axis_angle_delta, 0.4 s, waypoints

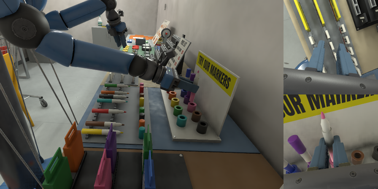R 654 -19 109, 95 -8 -29, -8 -100 -1, 15. L 347 380 173, 22 38 -90, 87 -50 0, 27. Base. Camera 453 -544 346, 2 88 -47, 100 0 5

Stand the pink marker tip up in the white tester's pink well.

right position: 0.2 0.0 -0.1; rotation: -0.68 0.73 -0.06 0.2; gripper: 0.0
left position: 0.0 0.0 0.0
base: 0.0 0.0 0.0
